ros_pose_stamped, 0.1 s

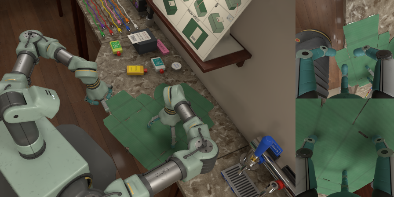R 545 -67 20, 0 0 -100, -100 -2 0, 142, tips 0 -82 147, 71 41 147, -71 41 147. L 407 196 75, 23 -10 -97, 95 22 20, 47, tips 0 32 133, 27 -16 133, -27 -16 133. Base. Camera -51 -444 1075, 48 41 -77, 71 -70 7
right_pose: {position: {x: 0.5446, y: -0.0672, z: 0.0203}, orientation: {x: 0.714, y: -0.700, z: 0.000, w: 0.002}}
right_gripper: {position: 0.1421}
right_thumb: {thumb_x: 0.0000, thumb_y: -0.0818, thumb_z: 0.1467}
right_index: {index_x: 0.0707, index_y: 0.0408, index_z: 0.1467}
right_middle: {middle_x: -0.0707, middle_y: 0.0408, middle_z: 0.1467}
left_pose: {position: {x: 0.4069, y: 0.1960, z: 0.0746}, orientation: {x: 0.623, y: 0.772, z: 0.032, w: 0.120}}
left_gripper: {position: 0.0473}
left_thumb: {thumb_x: 0.0000, thumb_y: 0.0319, thumb_z: 0.1327}
left_index: {index_x: 0.0273, index_y: -0.0157, index_z: 0.1328}
left_middle: {middle_x: -0.0273, middle_y: -0.0159, middle_z: 0.1327}
base: {forward: 0.0000, left: 0.0000, turn_left: 0.000}

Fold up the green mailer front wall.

right_pose: {position: {x: 0.5444, y: -0.0674, z: 0.0002}, orientation: {x: 0.714, y: -0.700, z: 0.001, w: 0.001}}
left_pose: {position: {x: 0.4009, y: 0.1584, z: 0.0596}, orientation: {x: 0.532, y: 0.835, z: 0.035, w: 0.133}}
left_gripper: {position: 0.0480}
left_thumb: {thumb_x: 0.0000, thumb_y: 0.0320, thumb_z: 0.1319}
left_index: {index_x: 0.0282, index_y: -0.0165, index_z: 0.1326}
left_middle: {middle_x: -0.0282, middle_y: -0.0165, middle_z: 0.1326}
base: {forward: -0.0001, left: 0.0002, turn_left: 0.000}
